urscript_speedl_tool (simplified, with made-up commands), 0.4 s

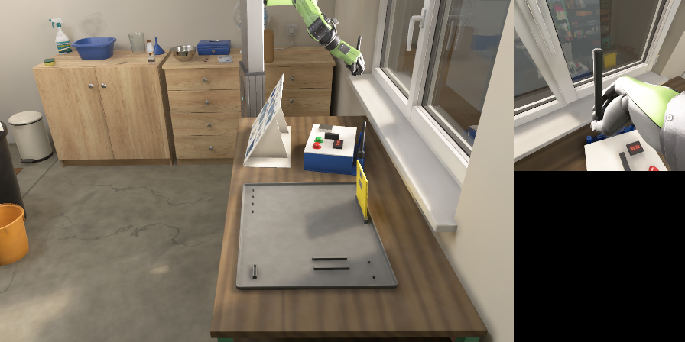R 375 466 1615, 35 83 43, 71 7 -70, 18, tips 15 29 124, 24 61 125, 6 63 125, -10 43 56. Base. Camera 825, -1 49 87, 100 2 0

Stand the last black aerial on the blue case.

speedl(in_tool([-0.003, -0.003, -0.003, 0.00, 0.00, 0.00]), a=5)
rq_move(249)
set_thumb([0.001, 0.002, 0.000])
set_index([-0.002, -0.001, 0.000])
set_middle([0.000, 0.001, 0.003])
set_ring([0.000, 0.000, 0.000])
set_base([0.001, 0.000, 0.148])
